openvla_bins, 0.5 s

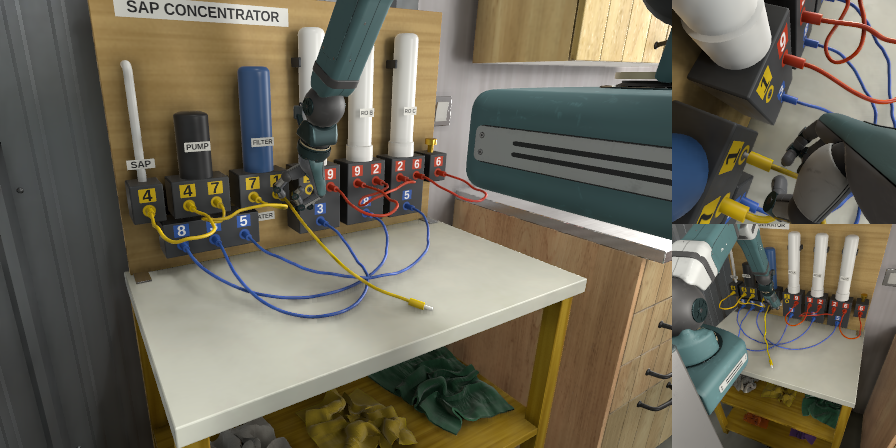R -112 -44 943, -77 56 30, 62 56 55, 7, tips 17 31 106, 18 62 108, 7 44 65. Camera 404, 1 -95 -32

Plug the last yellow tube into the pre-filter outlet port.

128 128 129 128 128 128 0 128 132 128 128 124 128 128 128 132
